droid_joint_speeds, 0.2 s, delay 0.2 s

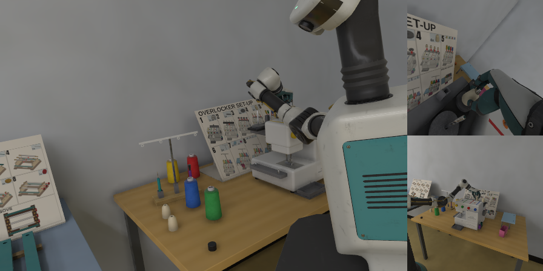R joints 61 61 51 -9 -87 54, 357 -837 1012, -5 -25 -97, -18 -95 26, 22, tips 16 28 124, 24 65 126, 6 64 125, -10 43 56, -22 42 51. Torso joints 222. Base. Camera 66 541 1277, 44 -86 -25, -90 -43 -10

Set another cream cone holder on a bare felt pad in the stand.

[0.00, 0.00, 0.00, 0.00, 0.00, 0.00, 0.73, -0.001, -0.037, 0.005, 0.001, 0.027, 0.005, -0.002, 0.022, 0.005, 0.000, 0.000, 0.000, 0.000, 0.000, 0.000, 0.000, 0.000, 0.000, 0.00]
